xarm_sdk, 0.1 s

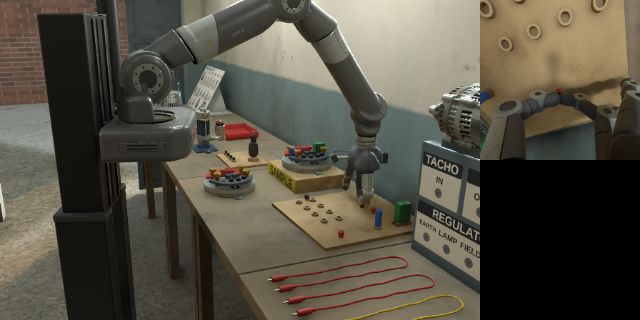R 652 166 832, 0 0 -100, 7 100 0, 0, tips 0 -12 157, 30 113 166, 0 7 159, -30 113 167. Base. Camera 256 -1108 1353, 2 96 -29, 100 -3 -1
arm.set_servo_cartesian([652.0, 165.6, 832.0, 179.8, 0.2, 175.8])
arm.set_gripper_position(0)
arm.move_thumb(0.0, -11.9, 157.3)
arm.move_index(30.3, 113.1, 166.3)
arm.move_middle(0.0, 7.2, 159.3)
arm.move_ring(-30.3, 113.1, 166.7)
base.move(0.0, 0.0, 0.0)

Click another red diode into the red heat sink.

arm.set_servo_cartesian([651.1, 166.0, 842.9, 179.8, 0.1, 175.8])
arm.move_thumb(0.0, -9.5, 156.1)
arm.move_index(30.3, 111.1, 167.3)
arm.move_middle(0.0, 3.0, 157.4)
arm.move_ring(-30.3, 116.9, 164.1)
base.move(0.1, 0.0, 0.0)
